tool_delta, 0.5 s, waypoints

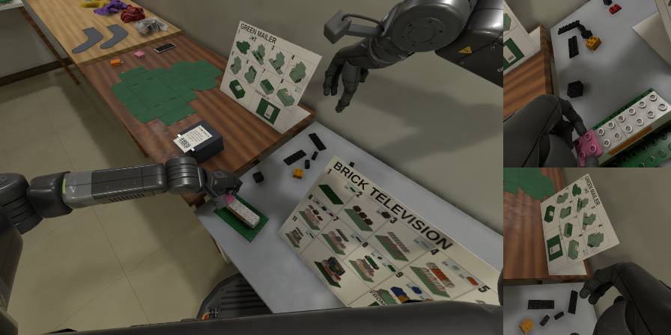R 187 274 389, -1 100 0, -7 0 100, 45, tips 15 17 124, 24 76 126, 7 77 125, -10 40 66, -22 39 59. L -71 576 293, 0 99 -12, -66 -8 -75, 16, tips 18 -25 107, 17 -67 108, 7 -45 63, -10 -42 57, -22 -42 51. Base. Camera 635, 0 81 59, 100 0 0

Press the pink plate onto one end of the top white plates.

R500499500500500501501t500500500i500500500m500501500r500500500l500500499 L501501492500500500505t500504500i499496500m500500501r500499499l500500500 B500500500
